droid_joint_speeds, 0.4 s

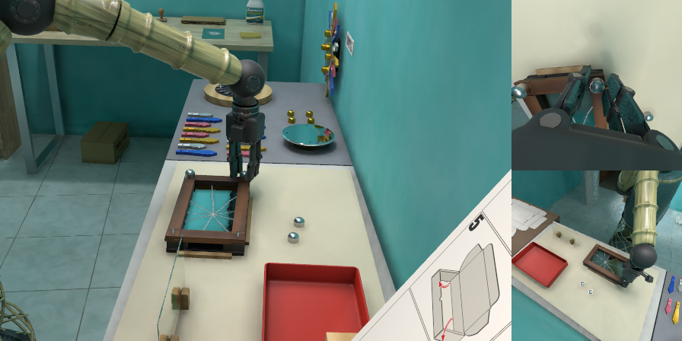R joints 138 -16 19 73 -2 -62 138, 834 119 83, 1 0 -100, 92 -38 1, 31. Torso joints 407. Base. Camera 866 -1093 694, 0 89 -45, 100 2 3

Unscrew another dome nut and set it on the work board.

[-0.07, 0.16, 0.23, 0.00, -0.33, -0.02, -0.49, 0.87, 0.003, 0.000, 0.000, 0.000]
